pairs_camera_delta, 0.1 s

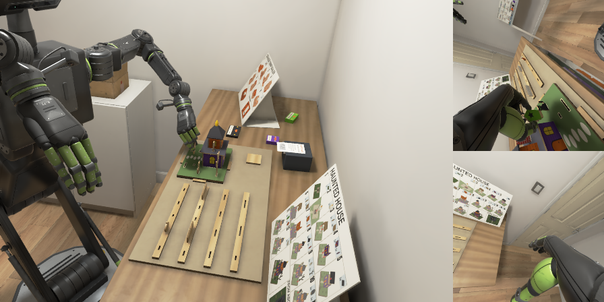R -277 35 638, -7 85 52, 83 34 -45, 96, tips 15 -12 123, 21 106 124, 4 106 125, -13 107 122, -28 104 102. L -126 -23 1355, 43 81 40, 15 -50 85, 12, tips 15 -28 124, 15 -66 125, 7 -44 68, -10 -41 61, -21 -40 56. Base. Camera 806, 7 -85 -52

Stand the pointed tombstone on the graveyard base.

R: position x=+0 y=+0 z=+0 rotation rx=+0.0 ry=+0.0 rz=-0.1 | L: position x=+7 y=-19 z=+47 rotation rx=+0.0 ry=+0.3 rz=+0.1 grip=-12 thumb thumb_x=+0 thumb_y=-5 thumb_z=-1 index index_x=+0 index_y=+4 index_z=-1 middle middle_x=+0 middle_y=+0 middle_z=+0 ring ring_x=+0 ring_y=+0 ring_z=+0 little little_x=+0 little_y=+0 little_z=+0 | base forward=+0 left=+0 turn_left=+0.0
